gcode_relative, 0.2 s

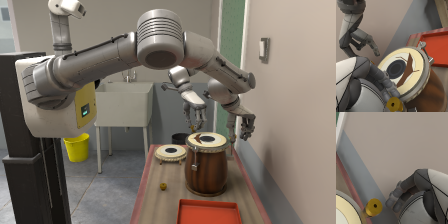R 707 -51 239, 0 1 -100, 87 50 0, 35, tips 14 25 134, 25 76 135, 7 77 135, -11 43 69. L 545 66 242, 0 0 -100, -72 69 0, 21, tips 16 -32 134, 26 -69 135, 7 -71 135, -11 -44 69. Base. Camera 481 -928 595, -4 96 -28, 100 4 -1

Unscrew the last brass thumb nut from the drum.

T1 G91 G1 X0.0 Y0.0 Z0.0 A0.0 B0.0 C0.0 S35.3
T2 G91 G1 X0.1 Y0.3 Z0.0 A0.0 B0.0 C0.0 S6.1
T2 M100 (thumb) 0.2 -1.5 0.0
T2 M100 (index) -0.1 1.4 -0.6
T2 M100 (middle) 0.0 1.1 -0.5
T2 M100 (ring) 0.0 0.1 -2.8
